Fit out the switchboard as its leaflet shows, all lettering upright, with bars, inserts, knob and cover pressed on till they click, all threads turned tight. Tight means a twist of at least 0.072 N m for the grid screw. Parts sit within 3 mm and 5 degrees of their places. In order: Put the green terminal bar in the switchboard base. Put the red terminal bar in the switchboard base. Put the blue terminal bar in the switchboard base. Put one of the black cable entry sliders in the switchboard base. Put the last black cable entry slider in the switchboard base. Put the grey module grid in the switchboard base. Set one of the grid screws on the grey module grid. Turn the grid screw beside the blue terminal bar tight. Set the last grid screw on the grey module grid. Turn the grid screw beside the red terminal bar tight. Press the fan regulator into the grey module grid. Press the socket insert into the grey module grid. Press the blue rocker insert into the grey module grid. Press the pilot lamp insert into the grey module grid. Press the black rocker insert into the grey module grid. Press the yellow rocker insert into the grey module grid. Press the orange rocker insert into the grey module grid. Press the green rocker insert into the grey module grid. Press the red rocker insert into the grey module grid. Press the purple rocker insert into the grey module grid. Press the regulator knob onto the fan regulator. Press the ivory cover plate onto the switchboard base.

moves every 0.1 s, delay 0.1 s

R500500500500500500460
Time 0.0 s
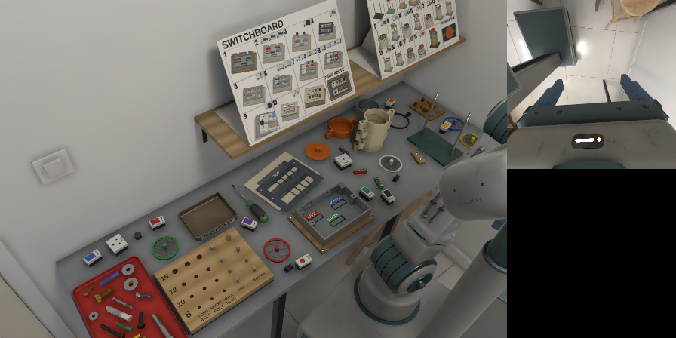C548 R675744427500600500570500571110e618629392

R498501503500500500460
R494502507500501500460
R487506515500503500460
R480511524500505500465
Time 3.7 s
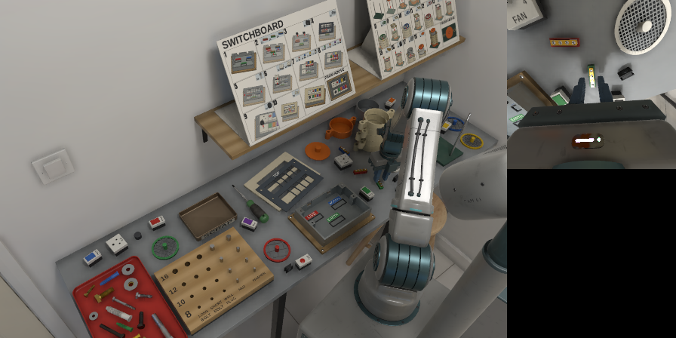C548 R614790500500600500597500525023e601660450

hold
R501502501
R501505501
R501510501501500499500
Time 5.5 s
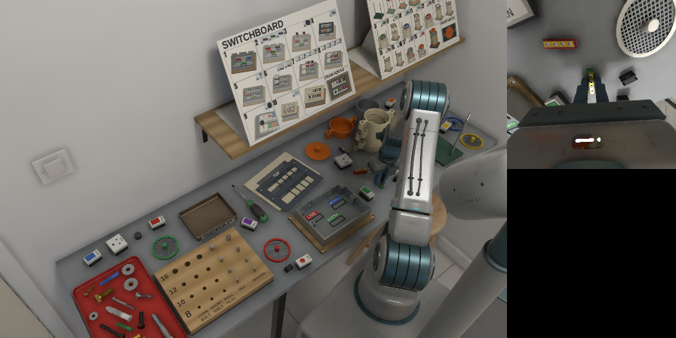C548 R614794501501600501597499525013e601663452

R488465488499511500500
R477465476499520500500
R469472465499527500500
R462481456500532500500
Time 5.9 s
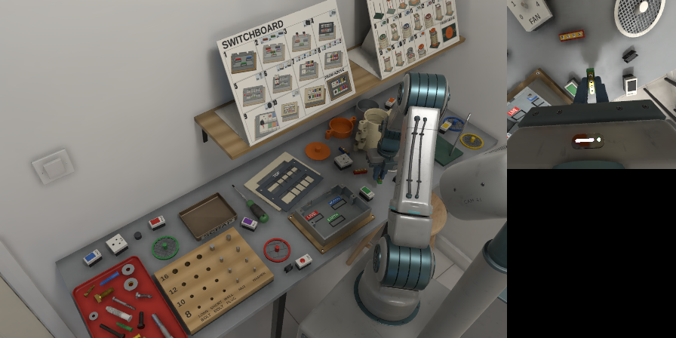C548 R609783496501600500599499510013e595653445

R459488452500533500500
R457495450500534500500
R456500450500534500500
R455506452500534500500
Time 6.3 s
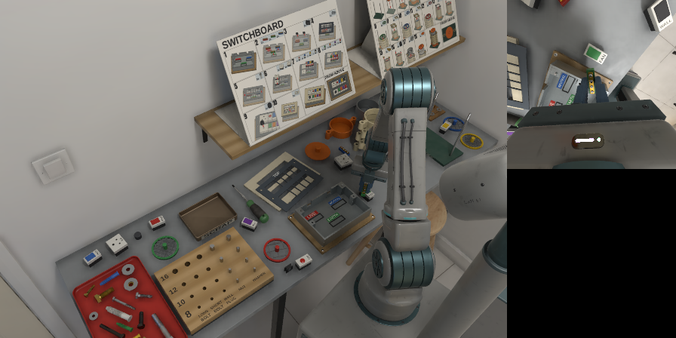C548 R591777475501600501591499459013e581642435

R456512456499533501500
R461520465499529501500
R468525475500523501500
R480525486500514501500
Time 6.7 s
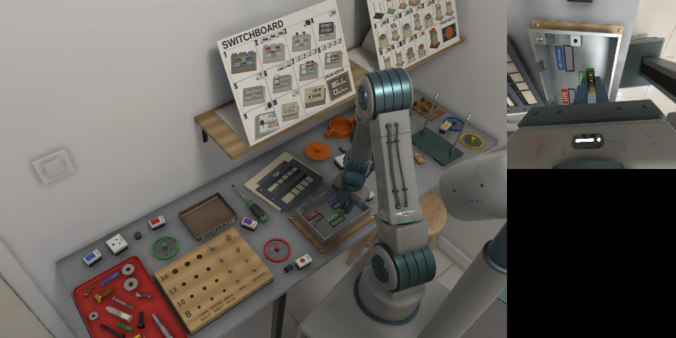C548 R574783459501600500566499425013e568640430

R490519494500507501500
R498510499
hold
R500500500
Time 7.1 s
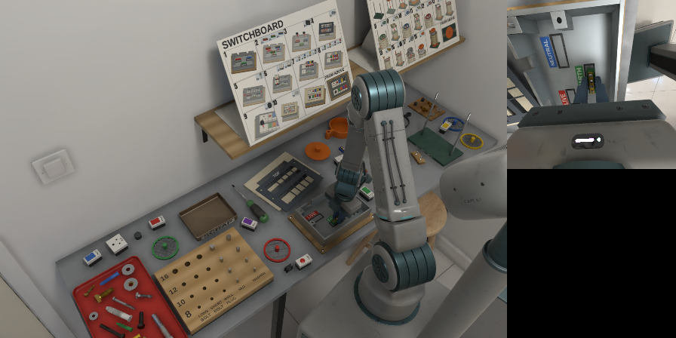C548 R570790457500600500558500419013e566645436

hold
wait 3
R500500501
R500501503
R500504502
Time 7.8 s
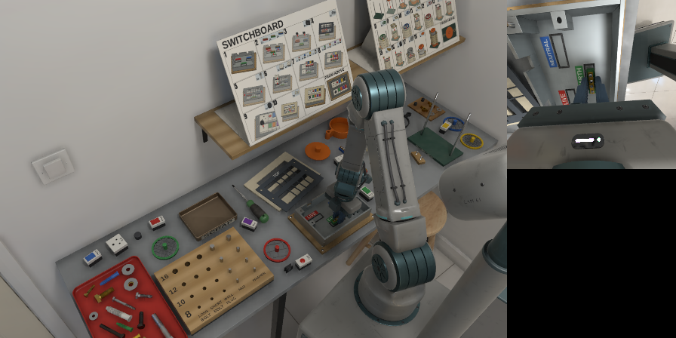C548 R570790457500600500559500419013e566645436

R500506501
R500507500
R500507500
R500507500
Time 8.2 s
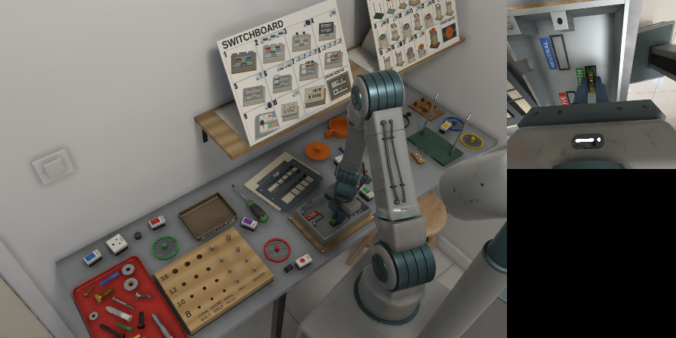C548 R570792457500600500559500419013e567647438

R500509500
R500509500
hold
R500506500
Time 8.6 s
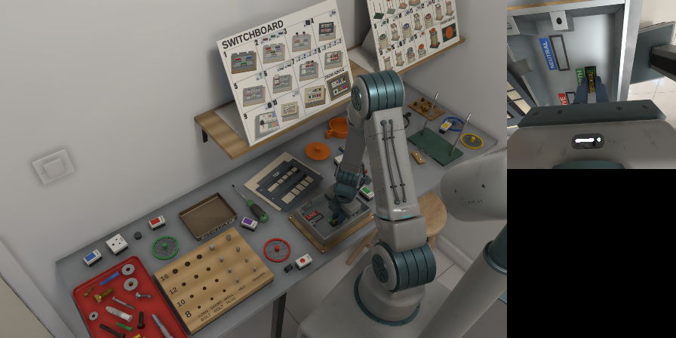C548 R570792457501600501559500419013e567647439

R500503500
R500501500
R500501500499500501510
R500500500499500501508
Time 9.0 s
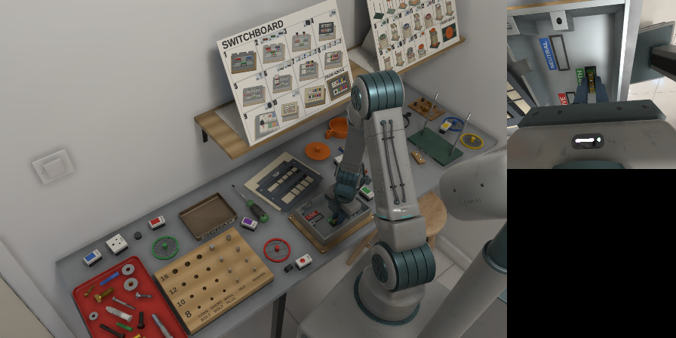C548 R570792457501600501559500419013e567647438

hold
R500499500500500500500
hold
R500500500
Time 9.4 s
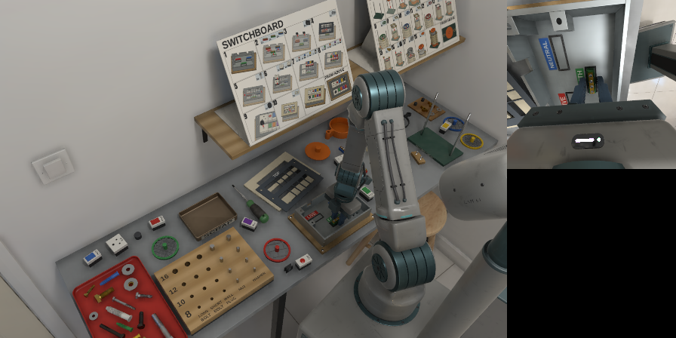C548 R570792457500600500559500419021e567647438

hold
hold
hold
R500493500
R501486501
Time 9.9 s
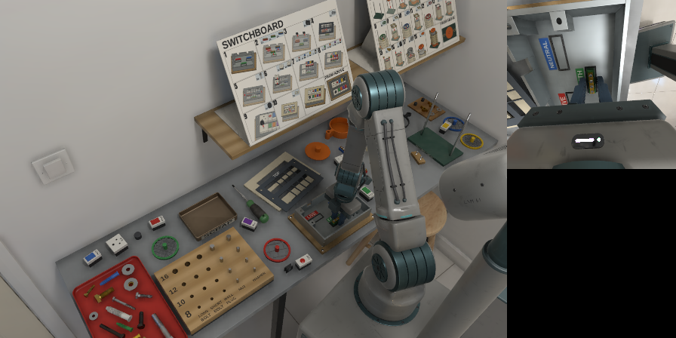C548 R570792457500600500559500419021e567647438

R504478506500502500500
R510474514500504500500
R519475530500507500500
R528480543500510500503
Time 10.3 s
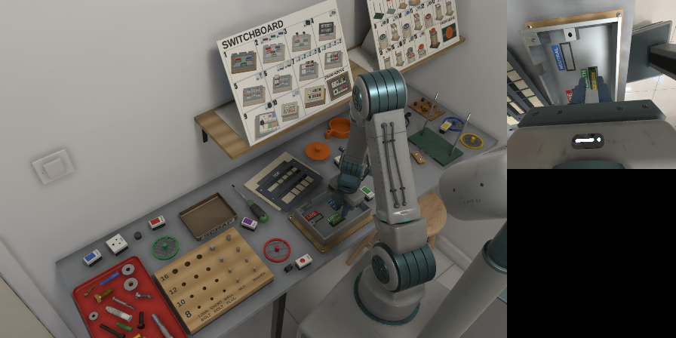C548 R573783461500600500556500417021e566642432

R532487553500512500500
R533493556500513500500e509515521
R531498558500513500500e509521527
R530502559500514500500
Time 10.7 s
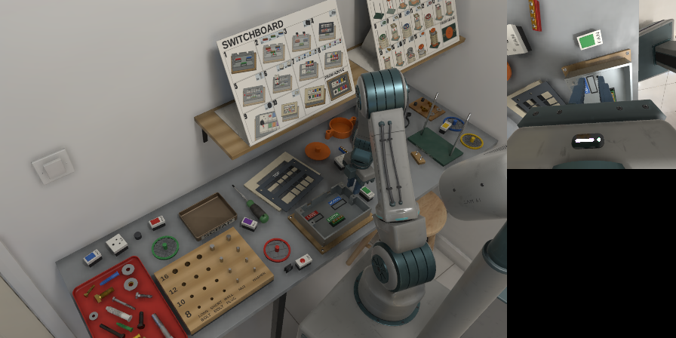C548 R586778482500600500541500409024e568644435

R527507560500514500500
R524513559500513500500
R518520551501511500500
R513525540501509500500
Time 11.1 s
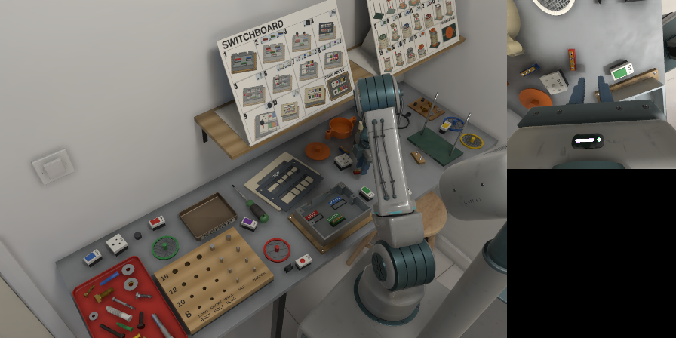C548 R597781506500600499523499403024e571657448

R507523524
R503519511501502500500
R500510503
R500504500
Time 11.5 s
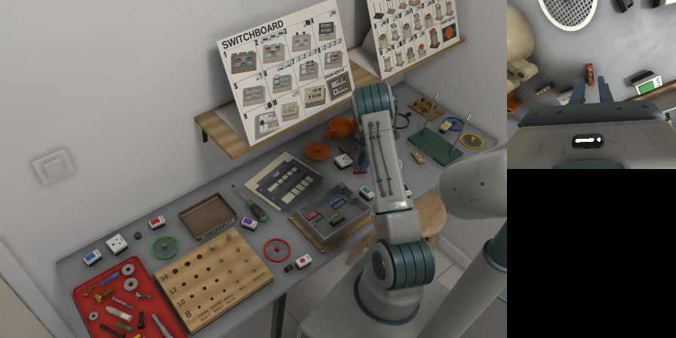C548 R599790514500600500517500401024e573669457

hold
hold
hold
R500502501
R500505502500501500500
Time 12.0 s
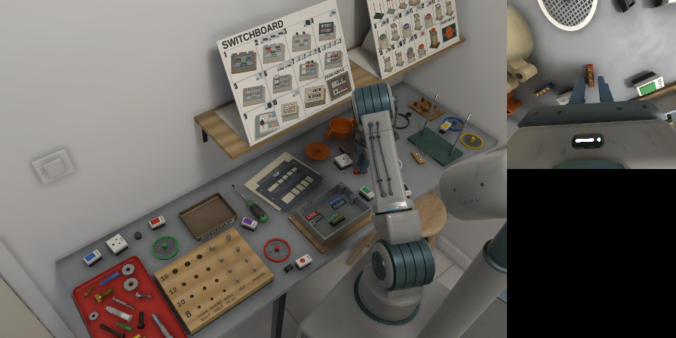C548 R599790514500600500517500401024e573669457

R501509502
R501512501
R500511500
R499508500
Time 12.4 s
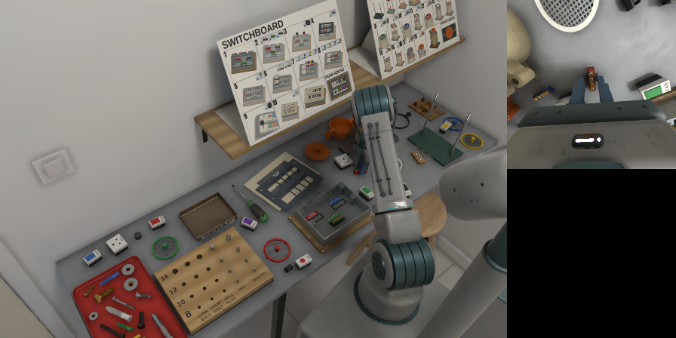C548 R600794515500600500516500401024e573672459

hold
R500501500
hold
R500500500500500500476
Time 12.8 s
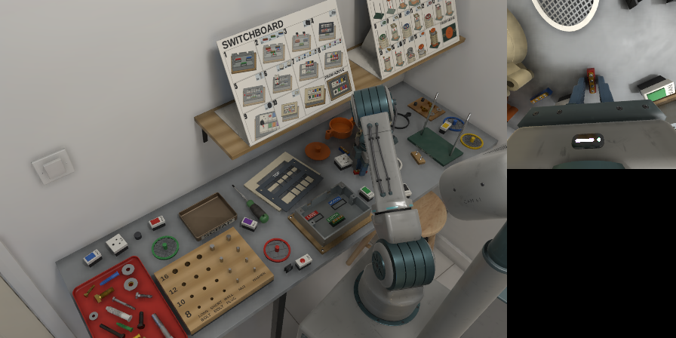C548 R600795515500600500516500401024e573673459

hold
hold
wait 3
R500494500
R499486499500499500500
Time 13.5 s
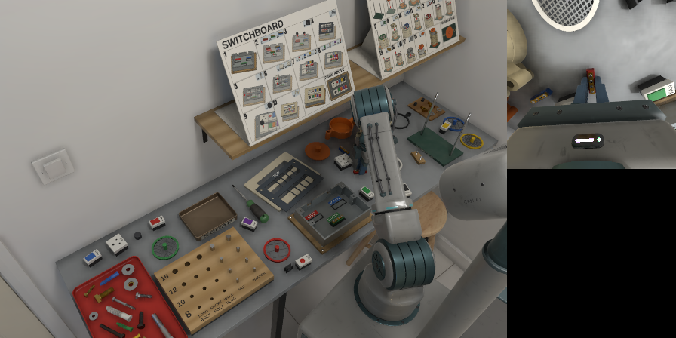C548 R600795515500600500516500401013e573673459

R494474494500498500500
R487466487499496500500
R478463476499492500500
R470468465500489500500
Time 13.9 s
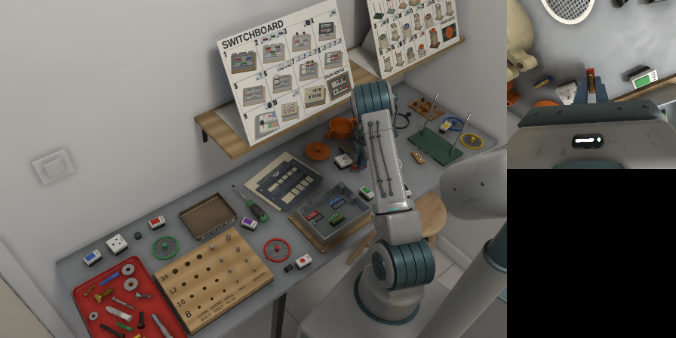C548 R596785512500600500520500402013e571666455

R464476456500488500500
R461484452499488499500
R460492451499489499500
R460498450499489500500
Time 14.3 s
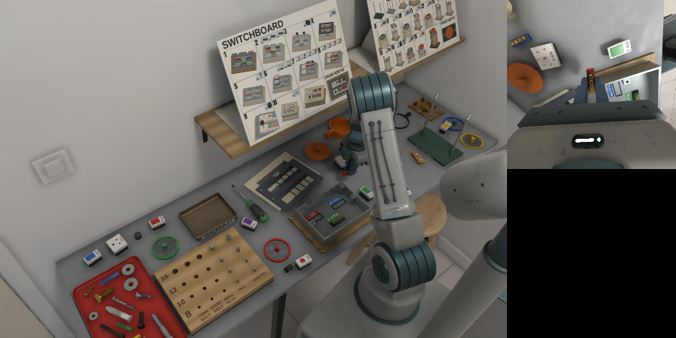C548 R581776495500600500536500407013e565651442

R461502449499489500500
R461505450500489500500
R461511451500490500500
R462516453500491500500
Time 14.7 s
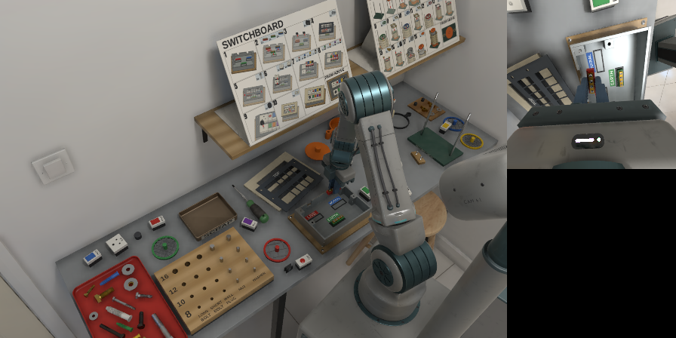C548 R565777475501600501550500413013e558643431

R468522461500493500500
R475526471500494500500
R486524484
R494518493
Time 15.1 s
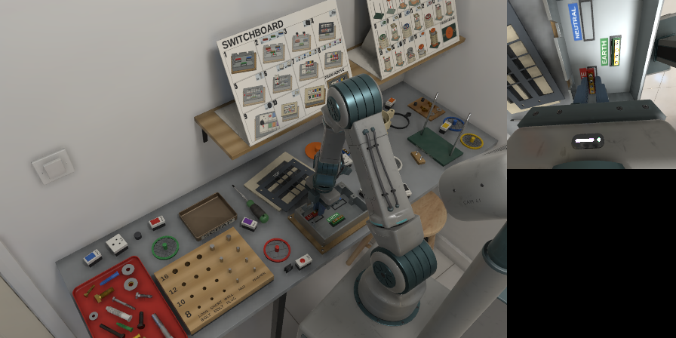C548 R553786461501600501558500419013e552644429

R498509498
hold
R500500500
hold
hold
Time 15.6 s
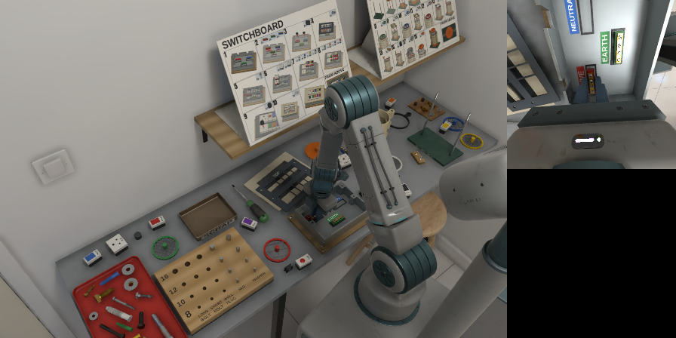C548 R552790460501600501558500419013e551647432

hold
hold
R500503500499500501500
R501506501
R501507501499500501500
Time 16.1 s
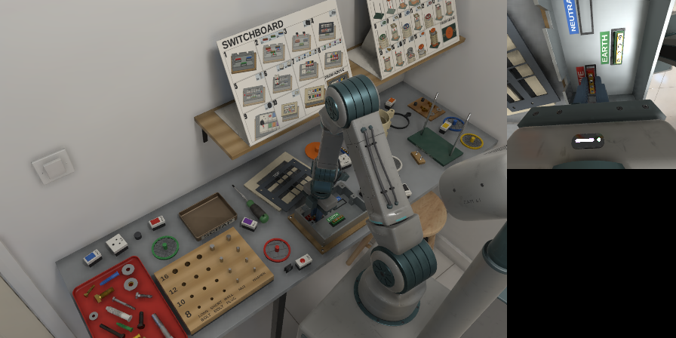C548 R552790460500600500558500419013e552647433

R501507500
R500507500
R500509500
R500510500
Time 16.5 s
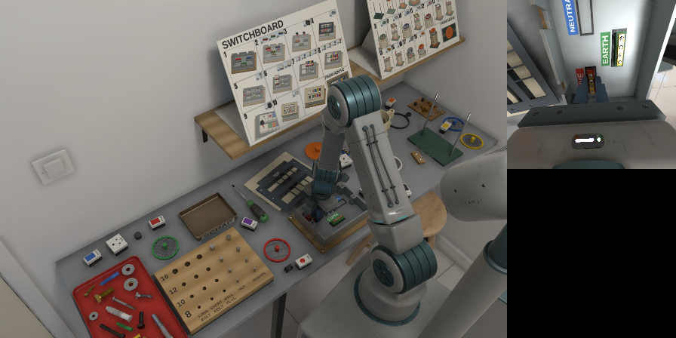C548 R552792460499600500558500419013e553649435

hold
R500506500
R500503500
R500501500
